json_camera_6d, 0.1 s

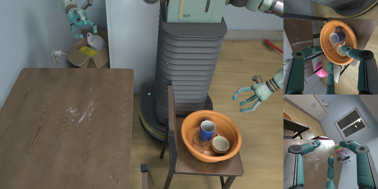R -239 -280 1046, 52 67 -53, -75 6 -66, 57, tips 0 -39 146, 30 18 146, -30 18 146. L 481 45 1182, -69 52 51, 60 1 80, 59, tips 0 40 146, 31 -18 146, -31 -18 146. Camera 1603, 1 -69 -73
{"right": {"position": [-0.239, -0.280, 1.046], "rotation": [0.412, -0.738, -0.534, -0.750, 0.059, -0.659], "gripper": 0.057, "thumb": [0.000, -0.039, 0.146], "index": [0.030, 0.018, 0.146], "middle": [-0.030, 0.018, 0.146]}, "left": {"position": [0.481, 0.045, 1.182], "rotation": [-0.408, -0.853, 0.325, 0.604, 0.015, 0.797], "gripper": 0.059, "thumb": [0.000, 0.040, 0.146], "index": [0.031, -0.018, 0.146], "middle": [-0.031, -0.018, 0.146]}}

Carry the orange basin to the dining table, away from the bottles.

{"right": {"position": [-0.239, -0.279, 1.046], "rotation": [0.412, -0.739, -0.533, -0.749, 0.058, -0.659], "gripper": 0.059, "thumb": [0.000, -0.039, 0.147], "index": [0.032, 0.019, 0.146], "middle": [-0.032, 0.019, 0.146]}, "left": {"position": [0.503, 0.089, 1.224], "rotation": [-0.393, -0.766, 0.509, 0.718, 0.090, 0.690], "gripper": 0.066, "thumb": [0.000, 0.041, 0.146], "index": [0.035, -0.021, 0.147], "middle": [-0.035, -0.020, 0.147]}}
